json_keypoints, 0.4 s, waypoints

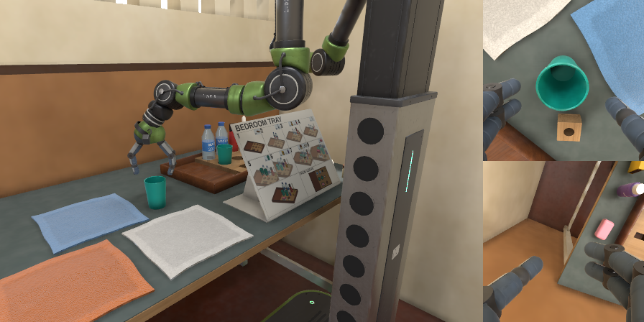R 611 -472 278, -1 0 -100, -49 87 1, 43, tips 0 -30 145, 12 30 147, -12 29 147. L 419 398 124, 0 -1 -100, 66 75 0, 88, tips 0 53 145, 12 -52 147, -12 -52 146. Base. Camera -427 836 448, 69 -66 -31, -69 -72 0
{"right": {"points": [611.5, -472.8, 398.5, 625.8, -499.9, 278.3, 595.4, -445.0, 278.6], "thumb": [0.0, -30.3, 145.3], "index": [11.5, 29.7, 146.5], "middle": [-11.5, 29.5, 146.7]}, "left": {"points": [418.6, 399.4, 244.2, 454.6, 438.6, 124.0, 383.5, 357.9, 124.4], "thumb": [0.0, 52.9, 145.5], "index": [11.5, -51.6, 146.6], "middle": [-11.5, -51.7, 146.5]}, "base": [0.0, 0.0, 0.000]}

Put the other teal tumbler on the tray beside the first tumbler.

{"right": {"points": [611.5, -473.0, 398.4, 625.8, -500.0, 278.2, 595.4, -445.3, 278.6], "index": [11.5, 30.3, 146.5], "middle": [-11.5, 29.2, 146.7]}, "left": {"points": [418.2, 399.5, 224.3, 451.1, 435.9, 104.2, 385.9, 361.8, 104.5], "thumb": [0.0, 47.9, 145.5], "index": [11.5, -46.6, 146.6], "middle": [-11.5, -46.7, 146.5]}}
